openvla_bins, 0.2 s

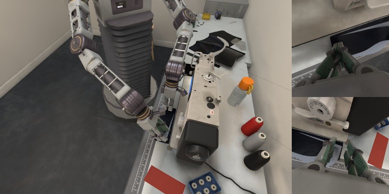R 75 167 730, 56 65 52, -29 73 -61, 35. L 122 57 878, -5 80 59, -29 56 -78, 0. Camera 1490, 0 -64 -77

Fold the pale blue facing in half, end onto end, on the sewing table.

114 114 113 128 128 128 121 128 117 116 128 129 128 35
